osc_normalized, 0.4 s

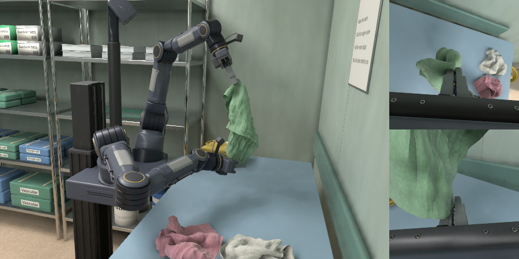R 534 -10 971, 67 70 -22, 72 -69 0, 2. L 484 -14 1298, 50 -14 -86, 11 -97 22, 2. Base. Camera 664 -1243 1409, -25 94 -24, 96 27 3

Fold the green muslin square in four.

[0.000, 0.000, 0.000, 0.000, 0.000, 0.000, 1.00, 0.000, 0.000, 0.000, 0.000, 0.000, 0.000, 0.90, 0.000, 0.000, 0.000]
